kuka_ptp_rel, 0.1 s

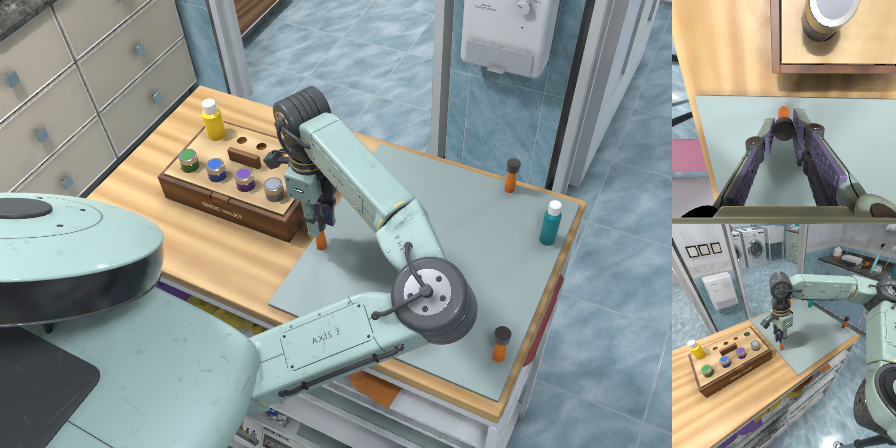R joints 59 107 -73 118 -67 96 -29, 624 26 80, 0 0 -100, 100 2 0, 23. Torso joints 619. Base. Camera -36 -449 997, 55 36 -75, 48 -88 -8

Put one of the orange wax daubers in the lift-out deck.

PTP_REL {A1 -0.03, A2 0.54, A3 0.83, A4 -0.60, A5 0.81, A6 0.62, A7 -0.18}
GRIP(0.5)
